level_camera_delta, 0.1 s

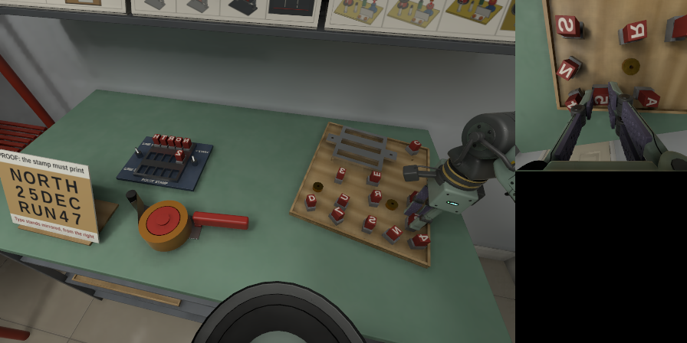R 363 479 271, 0 100 0, 39 0 92, 21. Base. Head 12 49. Camera 1334, 0 76 65, 100 0 0

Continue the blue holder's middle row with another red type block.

R494466502500500500494
